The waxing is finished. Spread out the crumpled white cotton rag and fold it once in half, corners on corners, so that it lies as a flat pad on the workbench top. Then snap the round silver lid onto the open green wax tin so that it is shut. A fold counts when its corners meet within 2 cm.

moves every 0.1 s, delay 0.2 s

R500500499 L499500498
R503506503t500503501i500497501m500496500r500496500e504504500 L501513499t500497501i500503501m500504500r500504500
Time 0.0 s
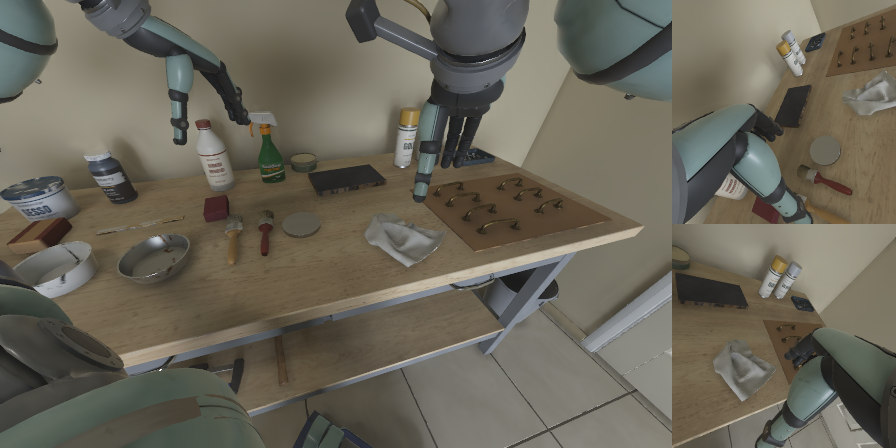C538 R533537324501600500548500588096t515488623i521606624m504606625r487607622e593504264 L453527347500600500452501412096t515512623i521394624m504394625r487393622e379527298

R509515510500499500500t500507501i500493501m500493500r500493500e508504497 L503535502500501500500t500493501i500507501m500507500r500507500
R513521516t500510501i500490501m500490500r500490500e510511500 L505549504500503500500t500490501i500510501m500510500r500510500
R514523518500498500500t500511500i500490500m500490500r500490500 L506553504500503500500t500489500i500510500m500511500r500510500
R514522516t500510500i500490500m500489500r500490500 L508552504500502500500t500490500i500510500m500511500r500511500
R514521514501499500500t500510500i500490500m500489500r500490500 L511550504500502500500t500490500i500510500m500511500r500511500
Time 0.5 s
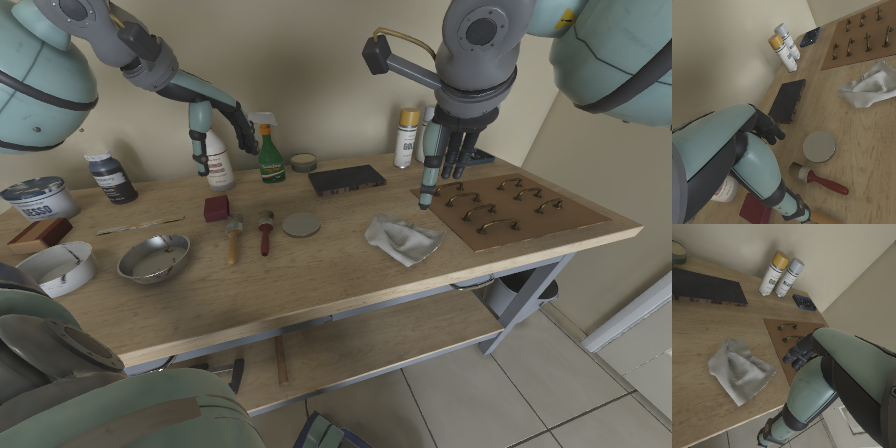C538 R538544330501600500546500589085t515497624i521596626m504597625r488598622e595505263 L455543349500600500450501414085t515503624i521404626m504403625r488402622e379539301

R513520514501499500500t500511500i500490500m500489500r500489500 L518546505500503500500t500489500i500510500m500510500r500511500
R513522515500499500500t500511500i500490500m500489500r500489500 L526541508500503500500t500489500i500510500m500511500r500510500
R513522515500499500500t500511500i500489500m500489500r500489500 L530533510500505500500t500489500i500511500m500511500r500510500
R512519513500498500500t500510500i500489500m500489500r500489500 L532523511500508499500t500490500i500511500m500511500r500511500e509409506
R511517512t500509500i500495500m500495500r500495500 L535516511500511499500t500491500i500505500m500505500r500505500e525406514
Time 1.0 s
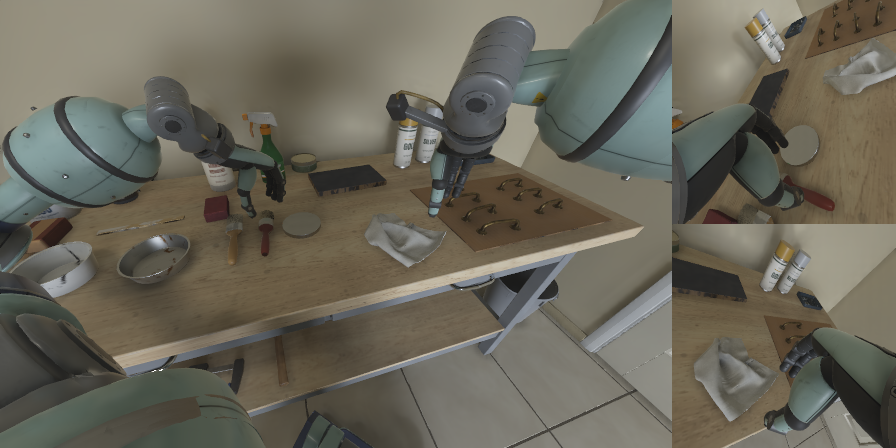C538 R545557339500600499544500590052t515513624i521580626m504580625r488581622e600513264 L467569354500600500445500416052t515487624i521420626m504420625r488419622e380551302

R511517512501499500500t500502500i500495500m500495500r500495500 L542512512500514499500t500498500i500505500m500505500r500505500
R511517512501499500500t500503500e503523506 L549508515500514499500t500497500
R510517512t500502499i500496499 L552507516500513498500t500495499i500505499m500503499
R509516511500499500500t501511498i500493499m500497499 L553506516500512498500t500499500i500501500m500501500
R508514510t500499500i501500500m500499500 L552505516500512499500t500499500
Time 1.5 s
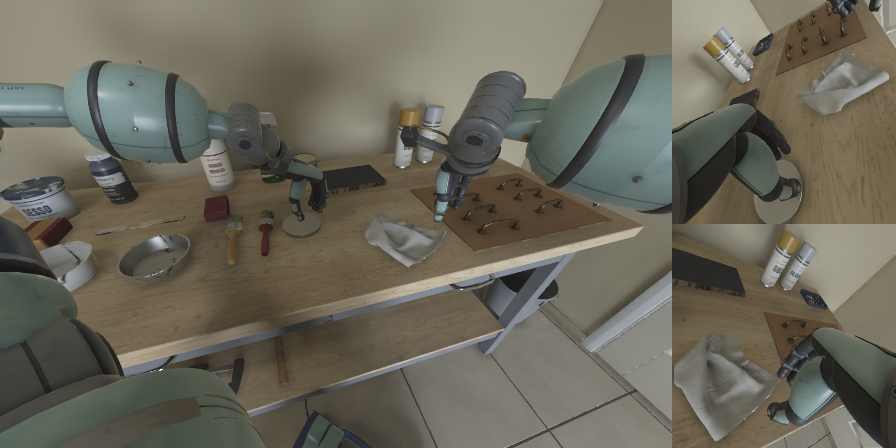C538 R552567346500600500542500591033t515522624i521570626m504570625r488571622e602521266 L488577362499600500428499430033t515478624i521430626m504430625r488429622e393512309

R508514509500499500500t500498501i500502501m500501500 L552504515500512499500t500501500
R509515510 L553504515500512498500
R510515510501499500500m500501500 L553504515501511498500
R509514510 L551504515501511498500
R508513509500499500500 L549503514500511498500
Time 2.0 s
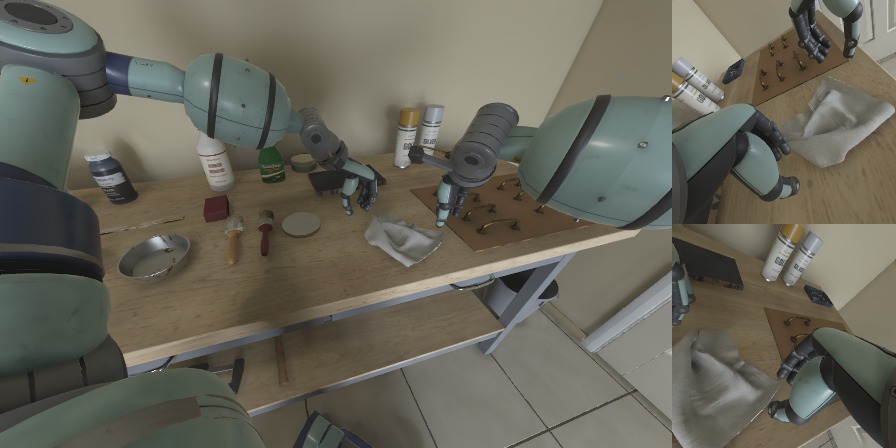C538 R557575353500600500541500591031t515523624i521569626m504570625r488570622e602527267 L515580372499600499415499448031t515476624i521430626m504431625r488429622e421504325

R507512508500499500500 L544503512500510499500
R506511507 L537503510501508499500
R503505503 L522501505
R500500500 L507499500500501499500
hold
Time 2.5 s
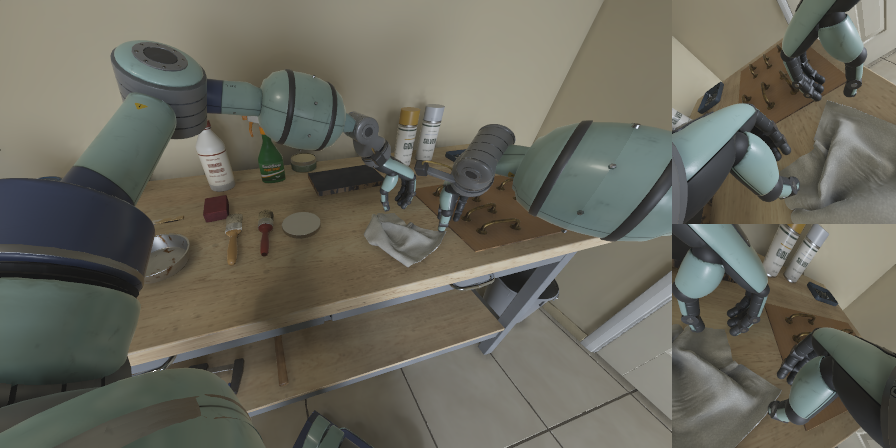C538 R561582358500600500539500592032t515523625i521569626m504570625r488570622e602532267 L538583380499600500407499464031t515476624i521430626m504431625r488429622e443513334

hold
L499498499501500500500
hold
R499499498
hold
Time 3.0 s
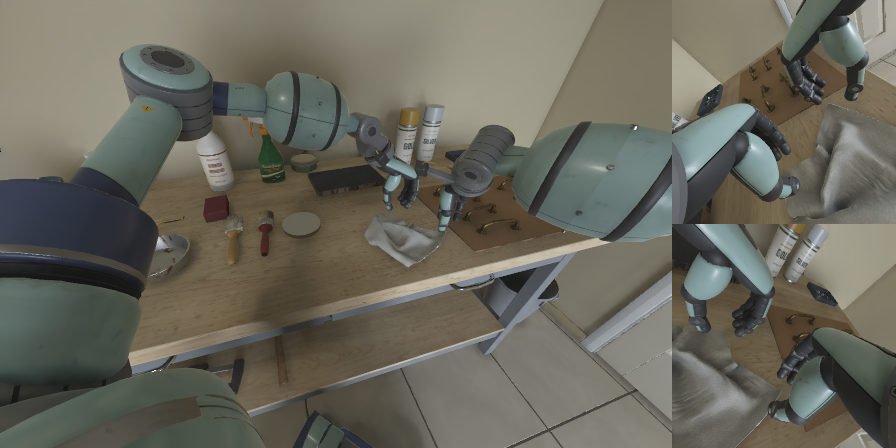C538 R561582358500600500539500592032t515523625i521569626m504570625r488570622e603532268 L538583381500600500407500464031t515476624i521430626m504431625r488429622e445514335

hold
R499499498
hold
hold
R500501498 L499501498
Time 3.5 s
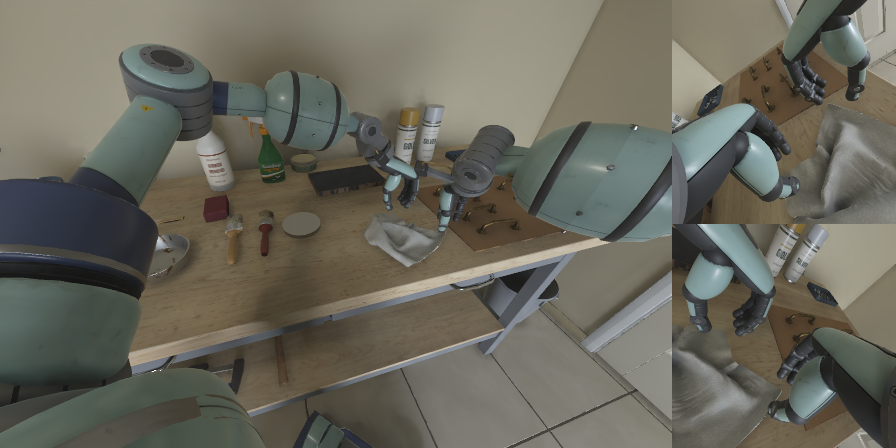C538 R561582358500600500539500592032t515523625i521569626m504570625r488570622e603532268 L538582381500600500407500464031t515476624i521430626m504431625r488429622e445514335

R500507498e497514503 L499507498e509518504
R499514499e496521503 L499514498e509525504
R499516499e496523504 L499516498e509527503
R499509499e496517504 L500509499
Re497510503
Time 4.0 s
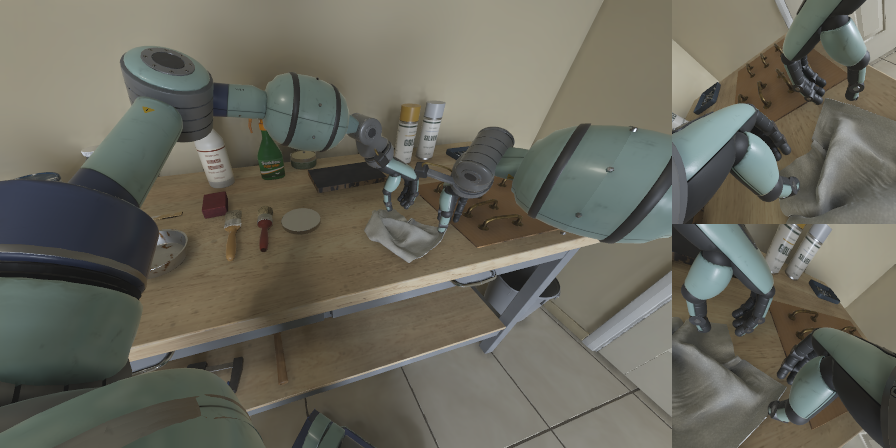C538 R561583358500600500539500592032t515523625i521569626m504570625r488570622e603531268 L538583381500600500407500464031t515476624i521430626m504431625r488429622e445513335

hold
hold
hold
hold
R499502499 L499501501
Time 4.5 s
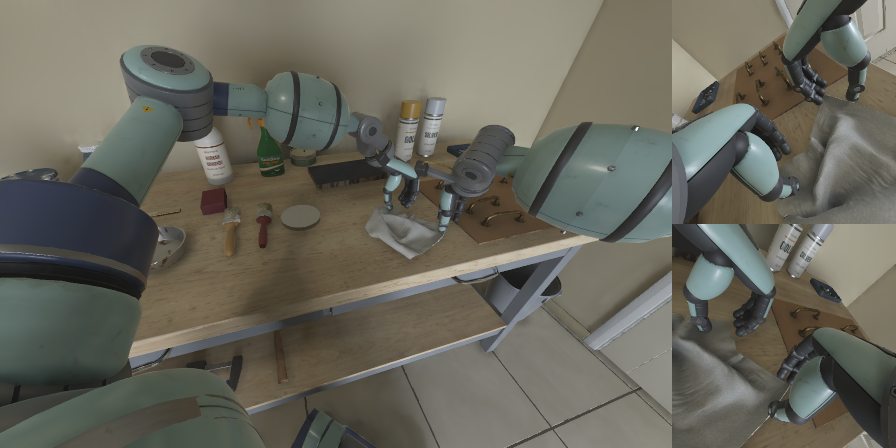C538 R561582358500600500539500592032t515523625i521569626m504570625r488570622e603532268 L539582381500600500407500464031t515476624i521430626m504431625r488429622e445514335

R497505501500499500500 L498504506
R496509502 L498508509
R497511501 L499511505
R498510499 L499509501
R499505498500500500500 L499505498
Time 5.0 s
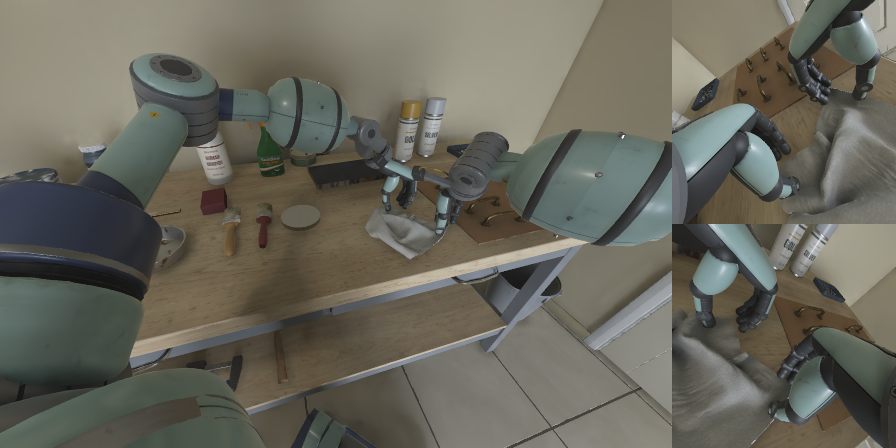C538 R560585359500600500538500592032t515523625i521569626m504570625r488570622e602534268 L538585384500600500407500464031t515476624i521430626m504431625r488429622e446516336

R499502498 L499503498500500500500i500499500m500499500
hold
Lt500500501
hold
hold
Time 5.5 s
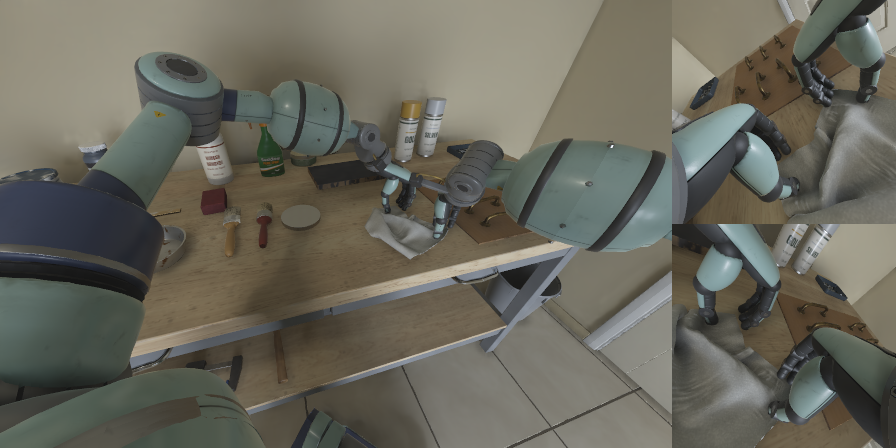C538 R560588359500600500538500592032t515523625i521569626m504570625r488570622e602535269 L539587384500600500407500464031t515477624i521431625m504430625r488429622e447516336

R500500499 Lt500499500
R500501499
R500502499
R499503499
R499504499i500501499
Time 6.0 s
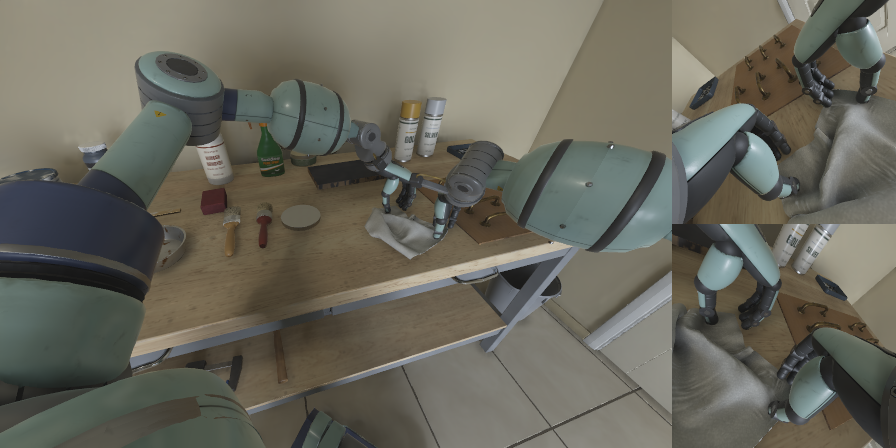C538 R560588359500600500538500592032t515523625i521569626m504570625r488570622e602535269 L539587384500600500407500464031t515477625i521430625m504430625r488429622e448516336

hold
hold
hold
Rt500501500m500499500r500499500 Lt500498500i500501500m500501500r500501500
Rt500505500i500497501m500496500r500495500 Lt500495500i500505500m500504500r500505500
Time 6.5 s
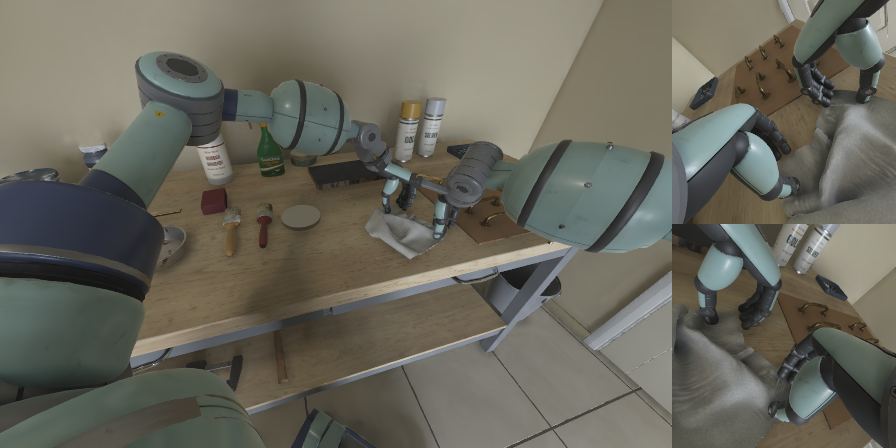C538 R560588359500600500538500592032t515524624i521570625m504570625r488570622e602536269 L539587385500600500407500464031t515476624i521430625m504430625r488429622e448516336

Rm500495500 Lm500505500
Rt500505500i500496500m500495500r500495500 L499503499t500494500i500506500m500505500r500505500
Rt500505500i500494500m500495500r500495500 L499503499t500494500i500506500m500505500r500505500
Rt500505500i500494500m500495500r500495500 Lt500494500i500506500m500505500r500505500
Rt501505500i500495500m500495500r500495500 Lt500494500i500506500m500505500r500505500
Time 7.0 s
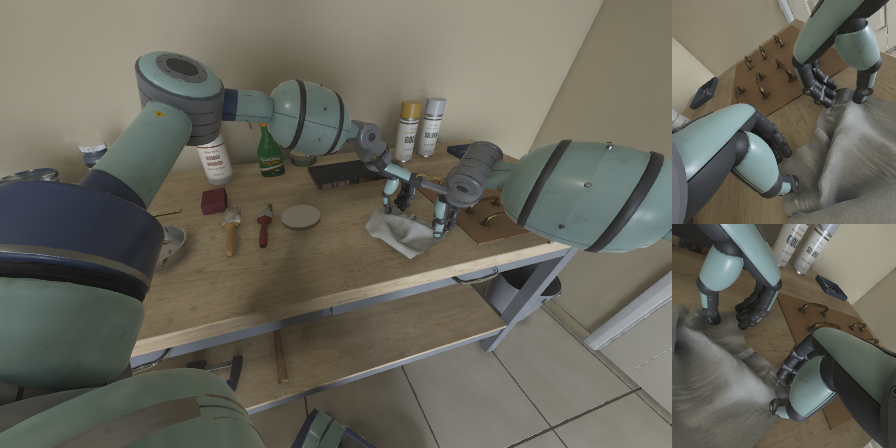C538 R560588359500600500538500592024t515527625i521567626m504565625r488565622e602536269 L539587385500600500407500464022t515473625i521436626m504435625r488435622e448516336

Rt501506500i500494500m500495500r500495500 Lt500493500i500506500m500505500r500505500
Rt500506500i500494500m500495500r500495500 Lt500493499i500506500m500505500r500505500
Rt500506500i500494500m500495500r500494500 Lt501492499i500506500m500505500r500505500
Rt500507499i500493499m500495500r500494500 Lt501493499i500507499m500505500r500505500
Rt500507499i500493499m500495500r500494500 Li500507499m500505500r500505500
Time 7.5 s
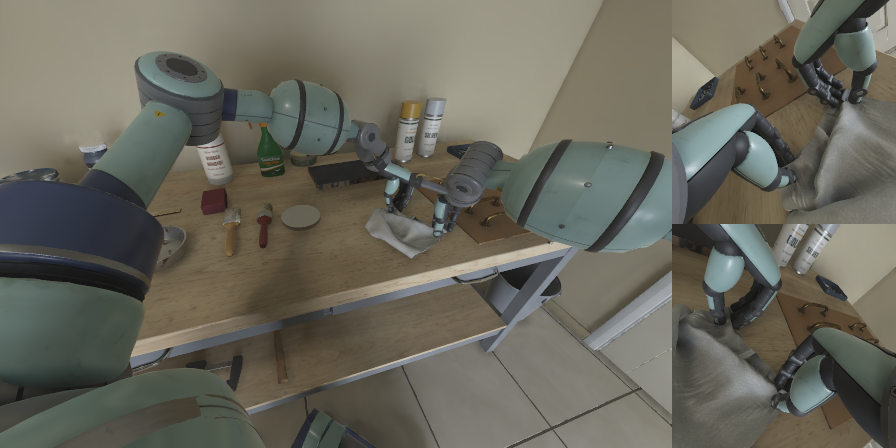C538 R560588359500600500538500592009t515533625i521558626m504557625r488557622e602535269 L539587385500600500407500464006t514465625i521445626m504443625r488443622e448516336

Rt501507500i500494500m500495500r500494500 Lm500505500r500505500
Rt501501500i500495500m500495500r500495500 Lt500500499m500505500r500506500
Ri500494498m500494499 Lt500495498i499504498m500501499
Rt502516495i499491497m500495498 Lt502480493i498512495m500504497
Rt504531487i498485493m501492495 Lt504467485i498519491m501508495
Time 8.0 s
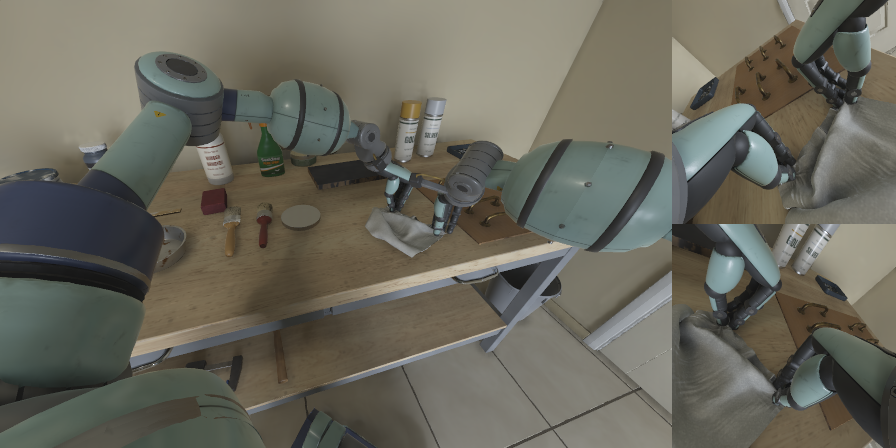C538 R560588359500600500538500592000t514537626i521553626m504552626r487548622e602535269 L539587385500600500407500464000t515463625i521450626m504450626r487450622e447516336

Rt506543478i497479489m501489493 Lt506460479i498523488m501510494
Lt506461480m501509495
hold
Lt505463480
R500499499 L499498498
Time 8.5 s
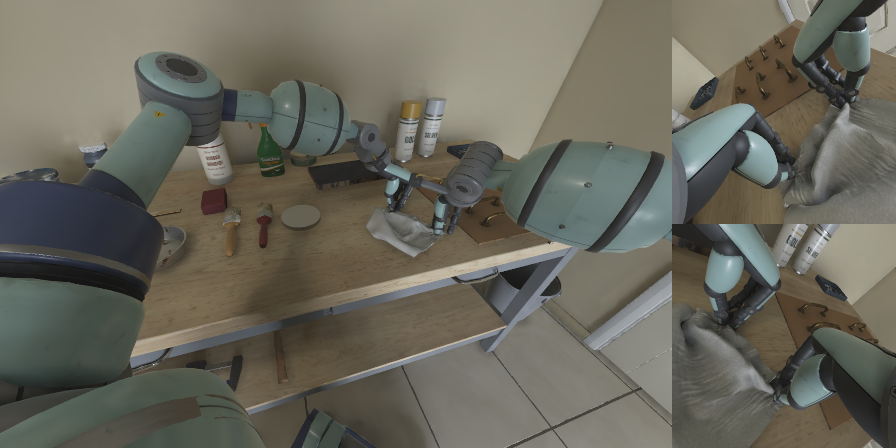C538 R560588359500600500538500592000t515539625i522548625m507551626r488547622e602535269 L538587385500600500407500464000t515461624i521449626m507450625r488453622e447516336

R500494499 L499492498
R499486500 L499484499
R498478500 L498478499
R497471502 L494472501
R496467505 L491467505
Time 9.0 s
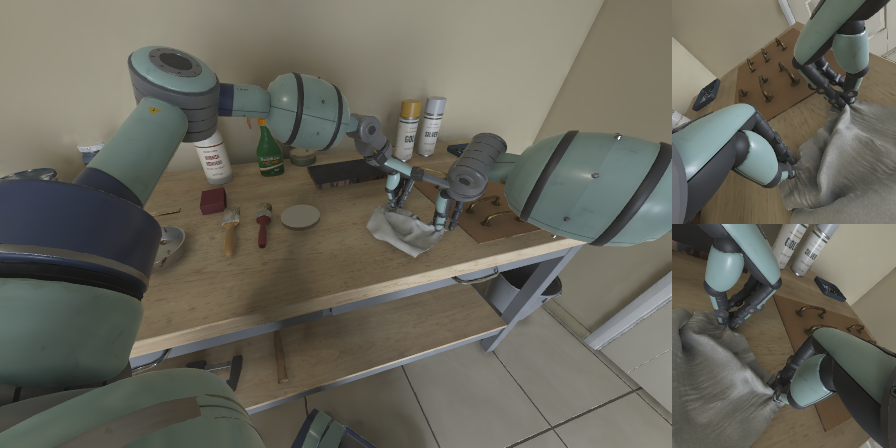C538 R560585359500600500538500592000t515540625i522549625m507551626r488547622e602534268 L538584384500600500407500464000t516461624i521449626m507450625r488453622e446514335

R495463508 L488463508
R494461510 L485461510
R494464510 L485465509500494500500
R494471508500501500500 L487471507500487500500
R495473507 L488473506500484501500
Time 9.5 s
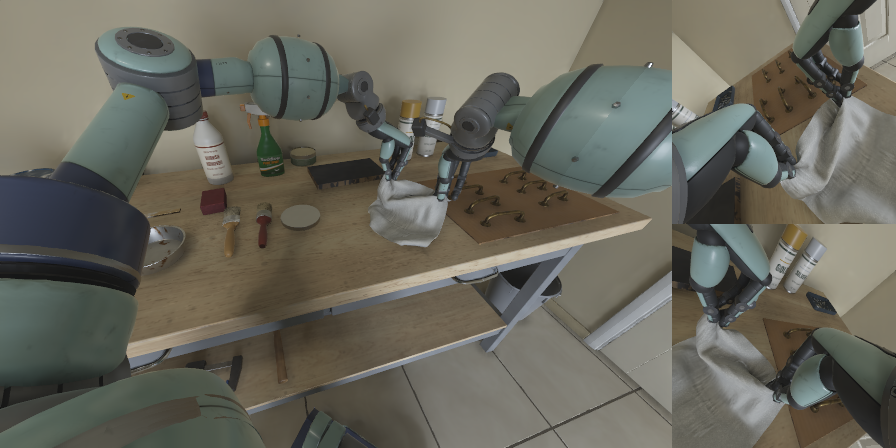C538 R558568363500600500538500592000t515540625i522549625m507551626r488547622e596525270 L533566388500600500407500464000t516461624i521449626m507450625r488453622e443510333

R495472508 L488472507501483501500
R494471508 L487471508501483501500
R494469508501501500500 L486470508500483501500
R494470508 L486470508500484501500e512495498
R495472508 L488471507501485500500e511500501
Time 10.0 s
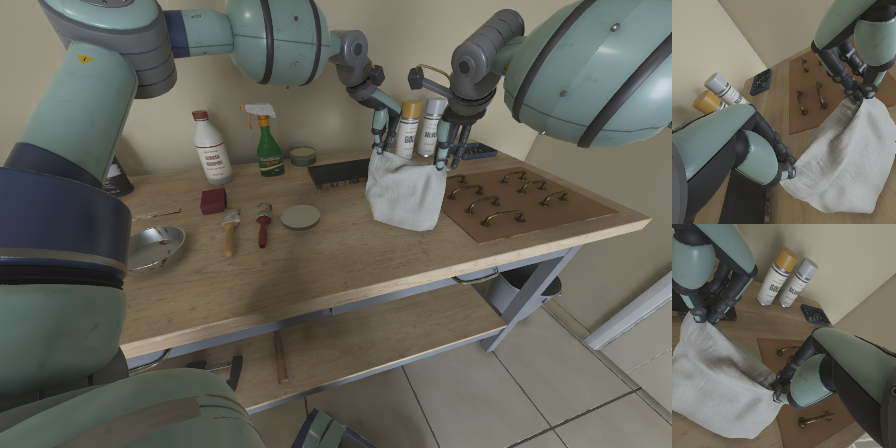C538 R555550369500600499539501592000t515540625i522549625m507551626r488547622e587517273 L526549393500600500423500436000t516461624i521449626m507450625r488453622e441499327

R496481505 L491481505500490500500e511504503
R498493500 L496493501500496500500e513506506
hold
L500500498
hold
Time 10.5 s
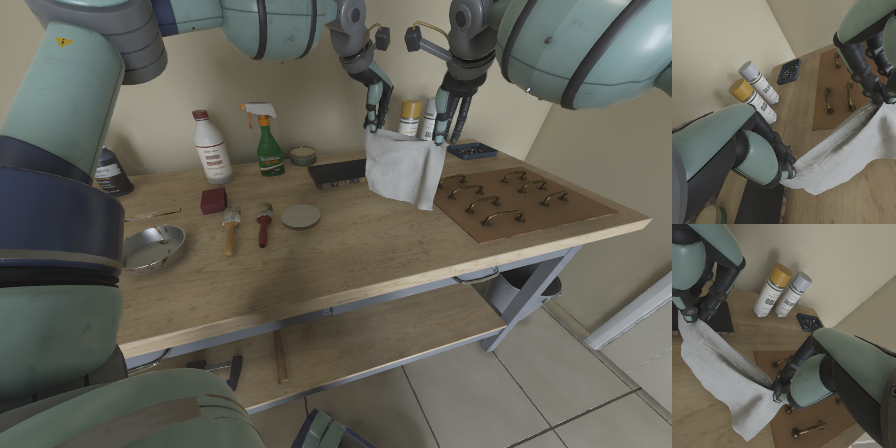C538 R553540373500600500540500592000t515540625i522549625m507551626r488547622e578512275 L521539396501600500436500423000t516461624i521449626m507450625r488453622e440495325

hold
L498499498
L498499497
L498499497
hold
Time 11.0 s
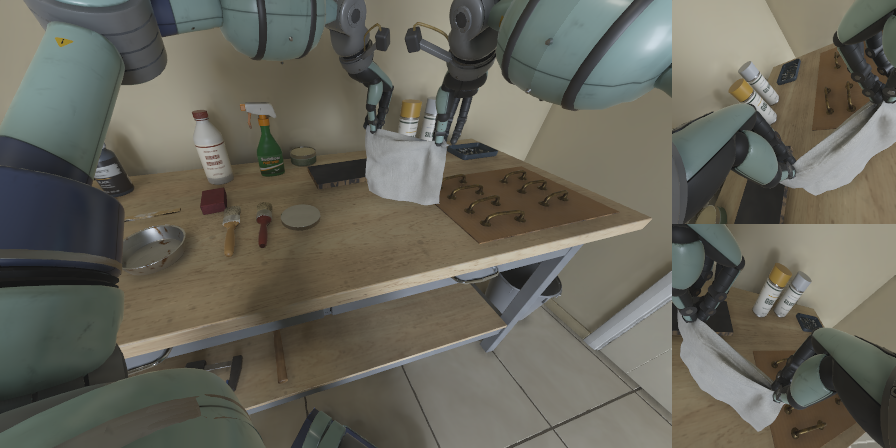C538 R553540373500600500540500592000t515540625i522549625m507551626r488547622e578512275 L521539396500600500436500423000t516461624i521449626m507450625r488453622e440495325

L498499498
hold
hold
R492511485 L491511486
R484523473 L484522474
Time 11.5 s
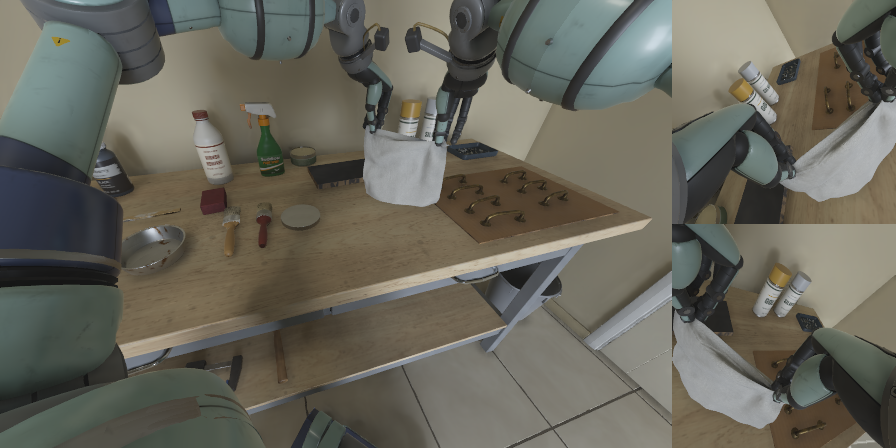C538 R553540373500600500540500592000t515540625i522549625m507551626r488547622e578512275 L521539396500600500436500423000t516461624i521449626m507450625r488453622e440495325

R481527469 L480526470
R480527469 L480527470
R481529470 L481529471
R482530471 L482529472
R483530472 L481529472
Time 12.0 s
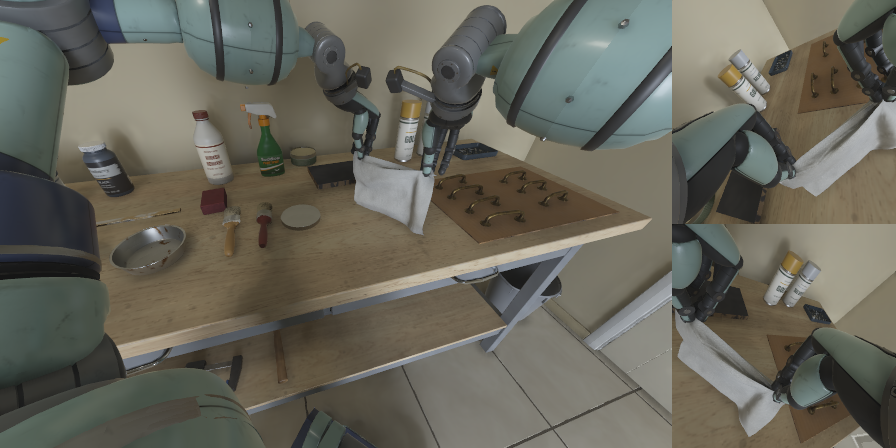C538 R546551361500600501540499592000t515540625i522549625m507551626r488547622e588515272 L514550384501600500436501423000t516461624i521449626m507450625r488453622e427495321

R482530472 L481529472500499501500
R482530472499500500500e505520503 L481529472
R482530472 L481528472
R482529472 L480529472
R482527472 L481527473
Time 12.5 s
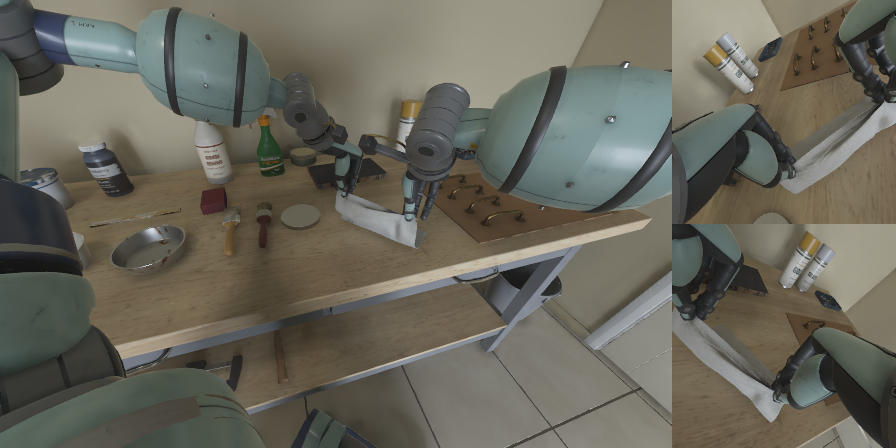C538 R536570344500600500540500592000t515540625i522549625m507551626r488547622e593521271 L504568368500600500436501423000t516461624i521449626m507450625r488453622e415497317

R484523473 L482523474e490515504
R486519476 L484518476
R488515480 L486514480
R490512483 L489511484
R494506490 L493506491
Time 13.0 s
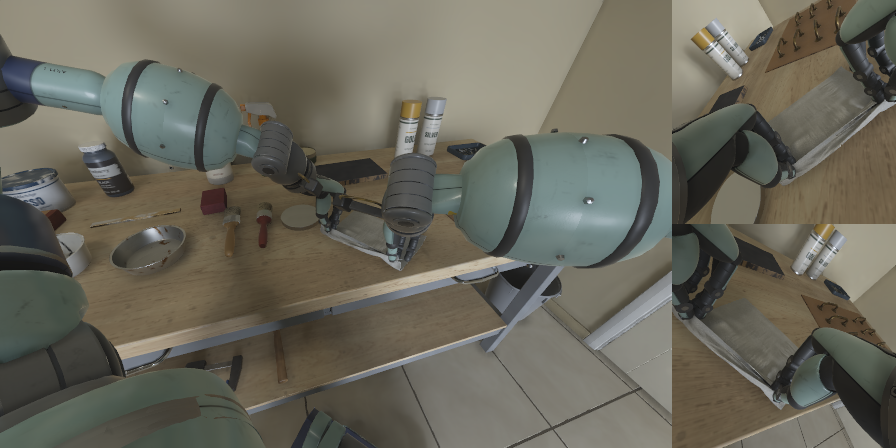C538 R528582332500600500540500592000t515540625i522549625m507551626r488547622e593527273 L497581355501600500436501423000t516461624i521449626m507450625r488453622e404505315

R498501496
hold
L499499499
hold
R503493503 L502493502
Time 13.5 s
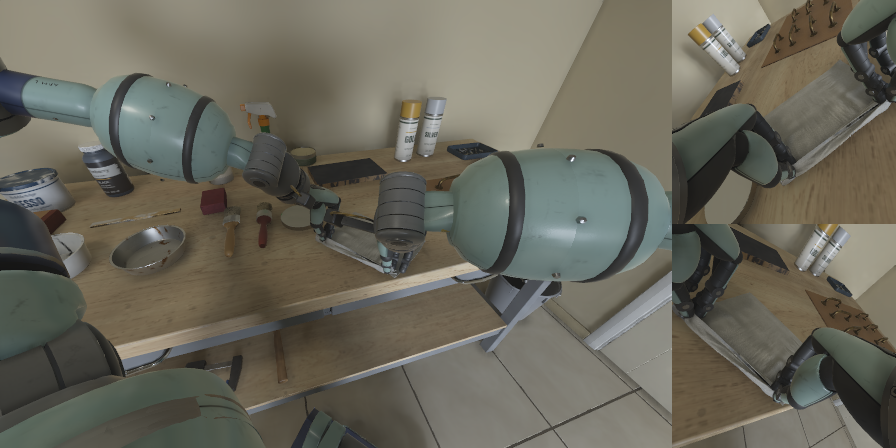C538 R526586328500600500540500592000t515540625i522549625m507551626r488547622e592528274 L494584351500600500436500423000t516461624i521449626m507450625r488453622e401507314

R507485508 L507484508
R511478513 L513478515
R514475517 L516476518500501500500
R517477520500502500500 L520478522500503500500
R520483523500505500500 L522483525500504500500
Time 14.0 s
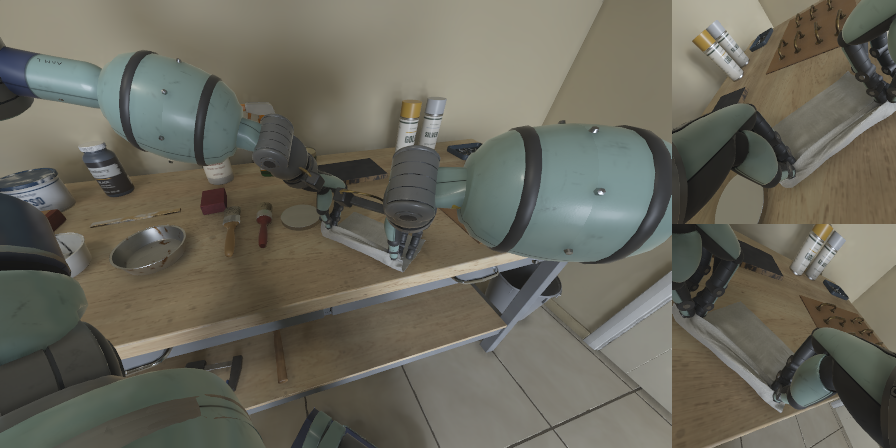C538 R529579332500600500540500592000t515540625i522549625m507551626r488547622e593526273 L498577356500600500436500423000t516461624i521449626m507450625r488453622e405503314

R521495525500505500500 L523496526500504499500
R520508524500503500500 L523509525500503499500
R516518519 L518519520
R512521514 L513522515
R507520508 L508520508
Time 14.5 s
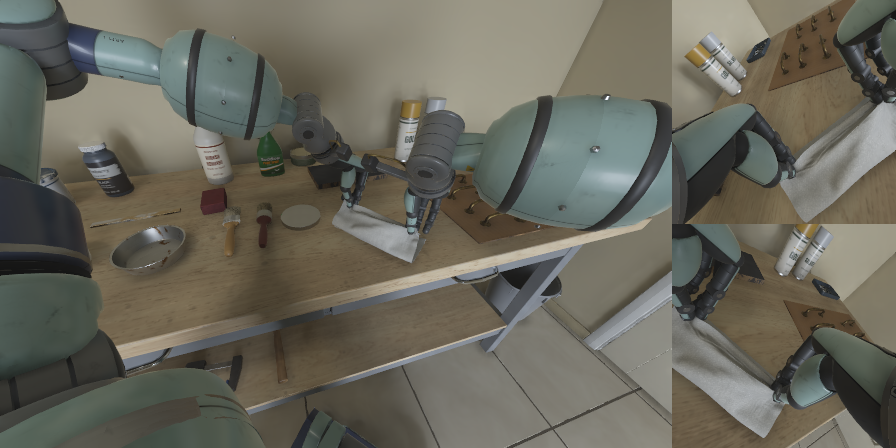C538 R540576345500600499546501589000t515540625i522549625m507551626r488547622e594524271 L510575371500600499431500427000t516461624i521449626m507450625r488453622e419498320

R503516503 L503516503
R501510500 L500510500
hold
hold
hold
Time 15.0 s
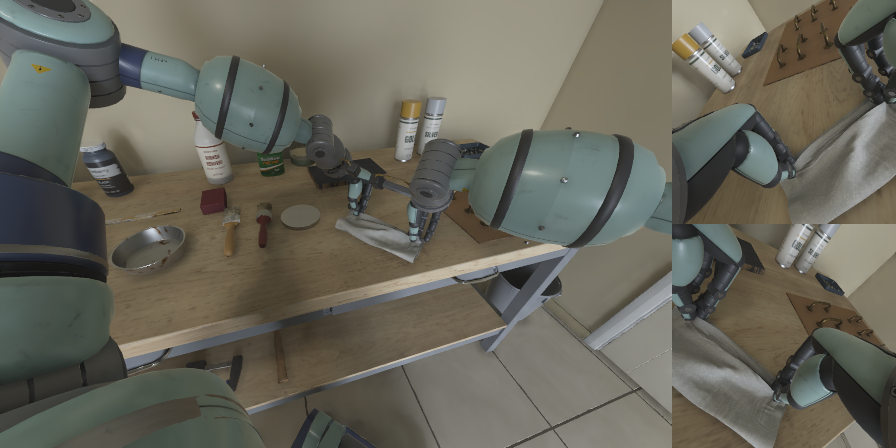C538 R543585349500600499546501589000t515540625i522549625m507551626r488547622e595530272 L513583375500600500431500427000t516461624i521449626m507450625r488453622e426501325

hold
R501503500 L502503502
R502505501t505539479 L505506505i497524488
R502504501t504528486i498488494m497493495r499505500 L504505504t503474487i498515493m497504496r499495500
Rt501505496i499507500m498505498r500510500 Lt500496497i499497499m497492500r500490500
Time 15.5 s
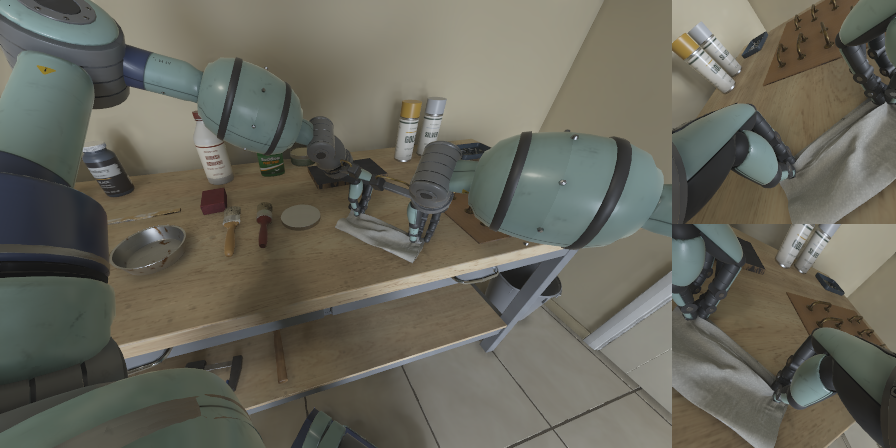C538 R543585350500600500546500589000t515540625i522549625m507551626r488547622e596530272 L514584375500600500431500427000t516461624i521449626m507450625r488453622e427501326

Rt500488500i499517501m498511499r499519500 Lt499512500i499485501m499488500r499478502
Rt500483501i497518501m499514500r500514500 Lt500516501i499483500m499485501r500484501
Rt500482502i498515500m499513501r501509499 Lt500516502i500486499m499487501r501490499
Rt500493500i499506499m500507500r501505500 Lt500506501i500495499m499493501
Rm500502500 Lt500501500m500498500r500499499
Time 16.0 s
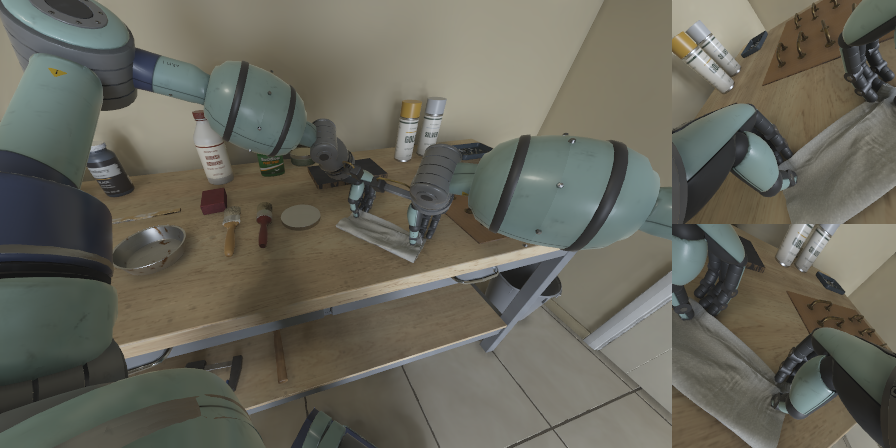C538 R544587350500600499546501589020t515529624i522565626m504564625r487565622e596531272 L515585377500600500431500427021t515471624i521434626m504436625r487433623e429502327

Ri500499500
hold
R499497499 L499498498
R499489499 L499489498
R499478498 L498478498
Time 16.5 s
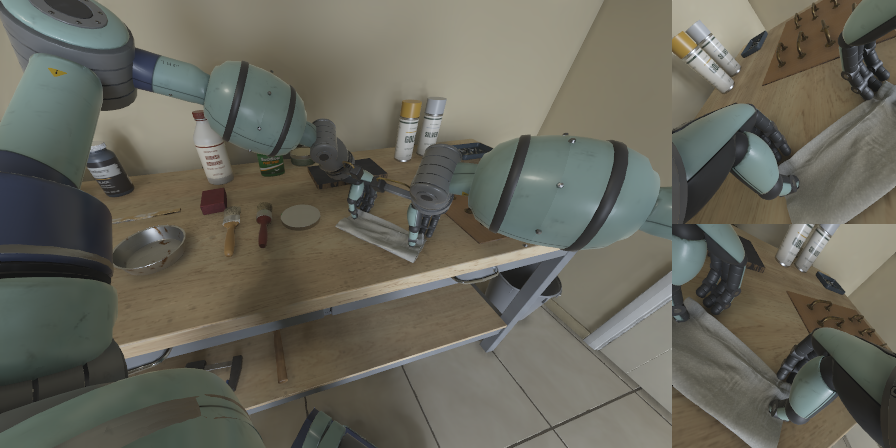C538 R544587350500600499546501589028t515525624i521568625m504568625r488568622e596531272 L515585377500600500431500427027t515474624i521432625m504432625r487432622e429502326

R499469495 L495470497
R499465491 L489467495501501500500
R499466483500497500500 L476471490503503502500
R499468477500494500500 L463478486505504505500
R500470472500493500500 L457483484506504506500
